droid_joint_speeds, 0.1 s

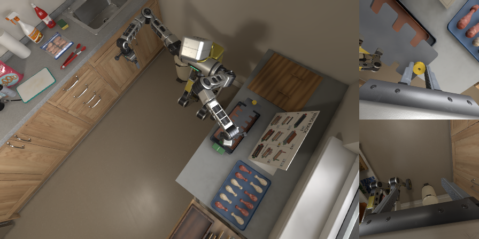R joints 23 114 -16 109 114 -90 11, 308 -458 177, 0 0 -100, 0 -100 0, 110. L joints 129 -12 112 98 -128 -75 -136, 377 446 169, -1 0 -100, 89 46 0, 29. Torso joints 287. Base. Camera 679 444 1281, -20 -27 -94, -63 77 -9

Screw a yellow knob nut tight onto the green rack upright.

[-0.01, 0.00, 0.00, 0.00, 0.00, 0.00, 0.00, 0.00, 0.02, 0.00, 0.03, 0.00, -0.04, 0.03, -0.36, 0.84, 0.000, 0.000, 0.000, 0.00]
